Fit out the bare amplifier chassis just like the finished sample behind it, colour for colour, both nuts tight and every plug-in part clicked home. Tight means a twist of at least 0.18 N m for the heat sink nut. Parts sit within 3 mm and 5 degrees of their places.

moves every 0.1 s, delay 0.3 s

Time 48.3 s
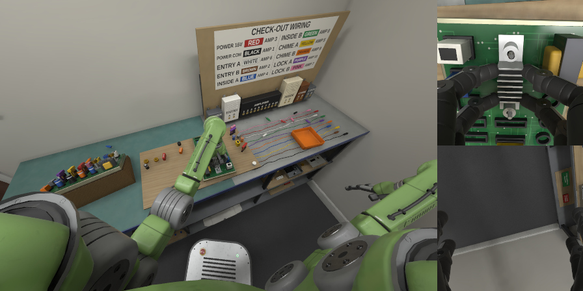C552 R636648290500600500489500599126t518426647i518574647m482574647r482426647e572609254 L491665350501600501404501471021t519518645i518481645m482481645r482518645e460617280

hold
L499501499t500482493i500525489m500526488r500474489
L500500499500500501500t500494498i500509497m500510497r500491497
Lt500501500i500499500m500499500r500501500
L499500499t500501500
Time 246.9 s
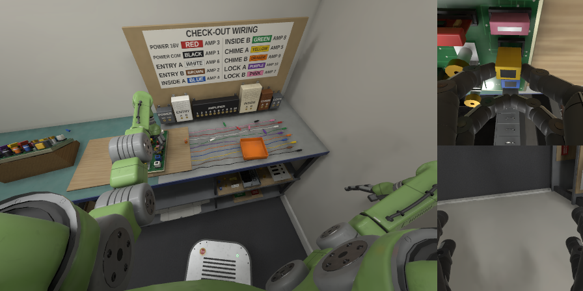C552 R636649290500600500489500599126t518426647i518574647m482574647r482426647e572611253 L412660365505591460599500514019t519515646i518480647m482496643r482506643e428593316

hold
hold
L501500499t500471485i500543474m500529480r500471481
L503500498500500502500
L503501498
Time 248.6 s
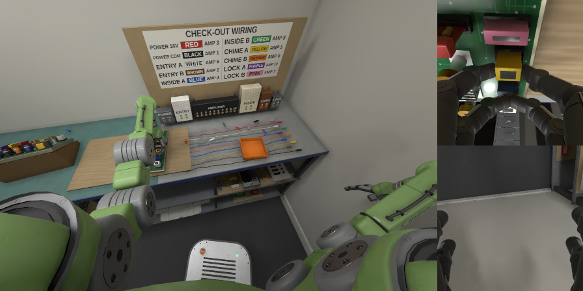C552 R636649290500600500489500599126t518426647i518574647m482574647r482426647e572611255 L412664366502592461599503513019t518515646i518480646m482496643r482506643e429597317

L498501499499500499500t500484494i500524491m500516492r500484492
L499501498498500499500t501500500i500501500m500501500r500499500
L499501498t500501500i500499500m500499500r500501500
L500500498t500501500i500499500m500499500r500501500
L500499497t500501499i500499499m500499499r500501499
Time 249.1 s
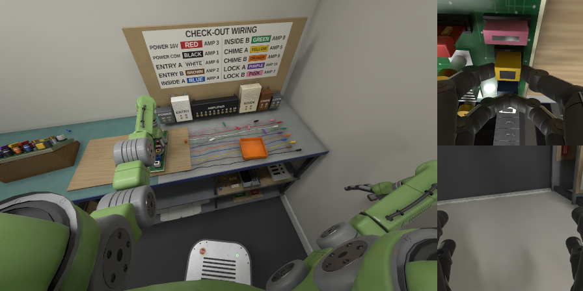C552 R636649290500600500489500599126t518426647i518574647m482574647r482426647e572611254 L412663366502592461599503513020t518516647i518480647m482496643r482506643e429596316

L499498497t500502499i500498499m500498499r500502499
L499492498500500498500t500508499i500493499m500487501r500512501
L500485499501501497500t501509500i500494500m500485502r500514502e498492501
L505483503501509498500t501505501i500497501m500486503r500512503e504495502
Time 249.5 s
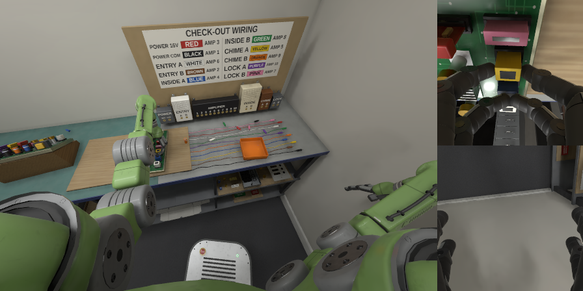C552 R636649290500600500489500599126t518426647i518574647m482574647r482426647e572611253 L413663365503591460599503513025t518518646i518477647m482493644r482508643e429596316

L511486508501520499500t500500501i500502501m500492502r500507502e512499505
L518493515502531500500i500504500r500504501
L523501520503540500500t500499500
L525505522503544499500e526514502
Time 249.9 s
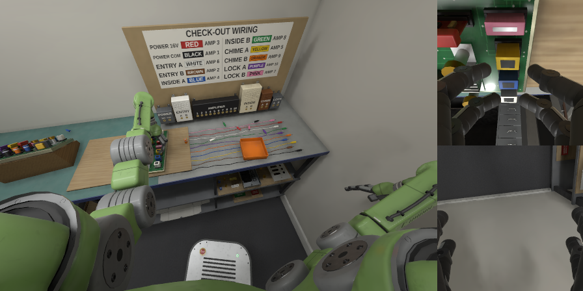C552 R636649290500600500489500599126t518426647i518574647m482574647r482426647e572611254 L414658367502592461600500503038t519526646i518472647m482479646r482521646e431594316

L526507523503545498500m500499500
L525507524503545497500
L525506524503544497500
L525505525503544497500
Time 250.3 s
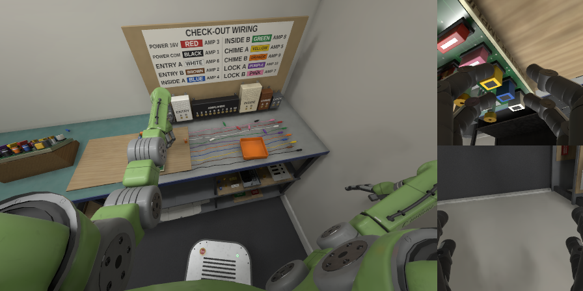C552 R636649290500600500489500599126t518426647i518574647m482574647r482426647e572611253 L423658376481593470584499446033t518524647i518475646m482477646r482524646e442600318

L525506525503543496500
L521507520502536497500
L515507514501526498500
L507504507501513499500
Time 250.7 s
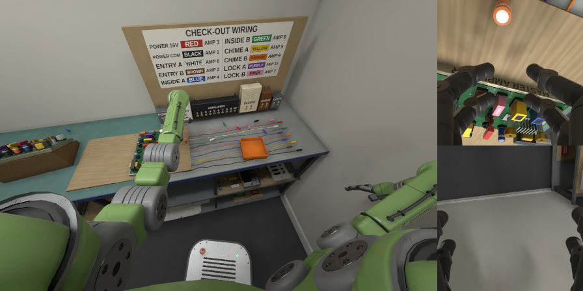C552 R636649290500600500489500599126t518426647i518574647m482574647r482426647e572611254 L435661388472595489532499405033t519524647i518475646m482476647r482524646e450607317

L501501502501504499500
hold
hold
L499506499t500497500i500502500m500503500r500498500
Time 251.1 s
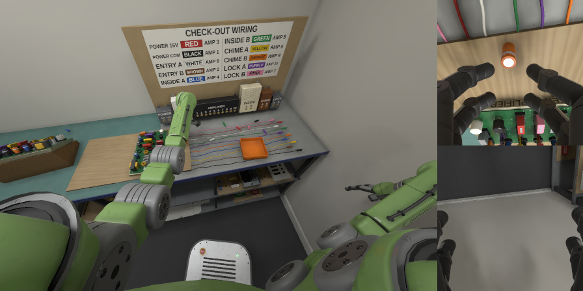C552 R636649289500600500489500599126t518426647i518574647m482574647r482426647e572611253 L440664394472596499500499400033t519524647i518475646m482476647r482524646e451609317

L499511499501499500500t500491500i500508500m500508500r500493500
L499510499t500488500i500512500m500512500r500489500
L499507499t500492500i500512500m500511500r500489500
Lt500495500i500505500m500505500r500496500
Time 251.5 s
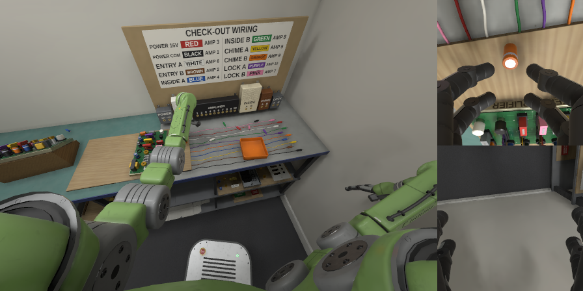C552 R636649290500600500489500599126t518426647i518574647m482574647r482426647e572611254 L440666394473596500500500400030t519523647i518476646m482477647r482523646e451610317

Lt500500499i500499500m500503500r500496501
Lt500489496i500514494m500512495r500489496
Lt500481491i500528486m500524487r500476488
Lt500476488i500535481m500529482r500471482
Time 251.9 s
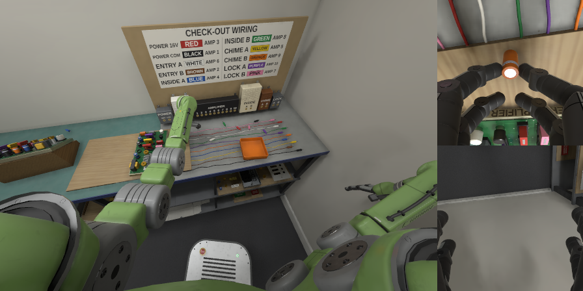C552 R636649290500600500489500599126t518426647i518574647m482574647r482426647e572611254 L440668394472596500501500400014t518515647i518484647m482488647r482513646e451610317

L498498498t500478488i500533482m500522486r500478486
L488489491500502500500t500478489i500532483m500521488r500479488
L475480484500505500500t500479490i500531484m500520489r500480489
L460477476500507499500
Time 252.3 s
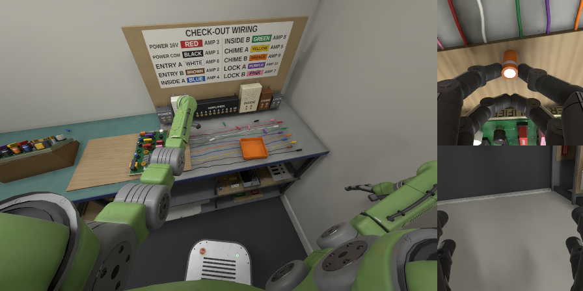C552 R636649290500600500489500599126t518426647i518574647m482574647r482426647e572611253 L440668394472596500501500400011t518513646i518486646m482496643r482506643e451610317

L449476472500509499500i500530484
L443475473500510500500
L441475476499510501500
L442477480499510501500t500480491i500529485m500519490r500481490
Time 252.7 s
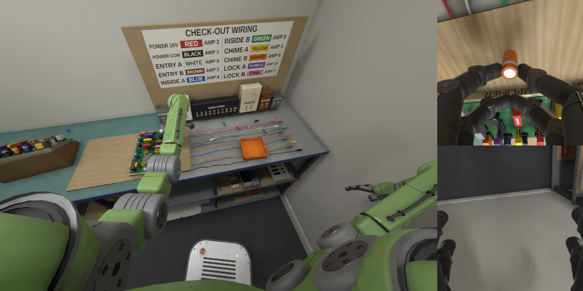C552 R636649289500600500489500599126t518426647i518574647m482574647r482426647e572611253 L427660386473596503492501400011t518513646i518486646m482496643r482506643e443617308

L442479484499509500500
L441487487499509500500
L442497490500509501500t500481491i500528486m500517490r500482490
L452507493500508501500t500482491i500527487m500516491r500483491
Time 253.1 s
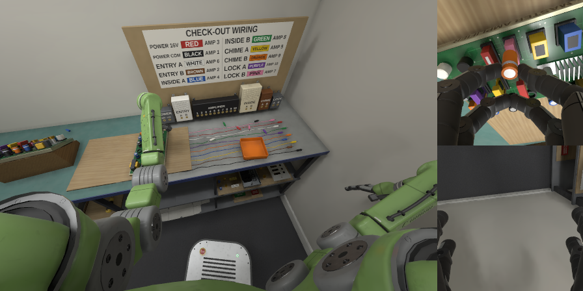C552 R636649290500600500489500599126t518426647i518574647m482574647r482426647e572611254 L402650378474596507477501403011t518513646i518486646m482496643r482506644e432618303

L466512496500506501500t500482492i500526488m500515492r500484492
L483516498t500483492r500485492
L496518499i500525488
L501518499m500514492
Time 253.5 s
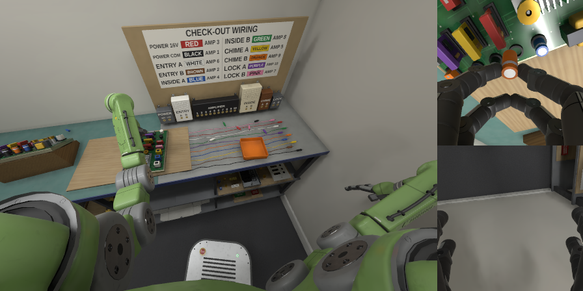C552 R636649290500600500489500599126t518426647i518574647m482574647r482426647e573611254 L380650374475596510464500407011t518513647i518485647m482496643r482506644e423618302

L501516499
L501510499
hold
hold
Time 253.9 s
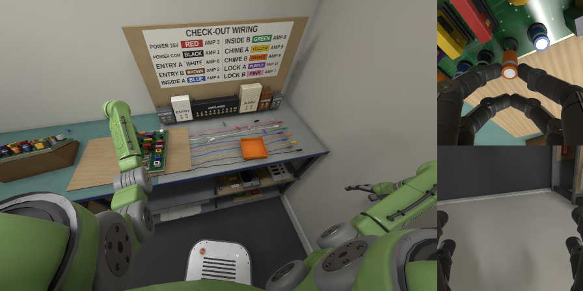C552 R636649290500600500489500599126t518426647i518574647m482574647r482426647e572611254 L377658374475596510463500407012t518513647i518485647m482496643r482506644e423621300

hold
hold
hold
L501499500
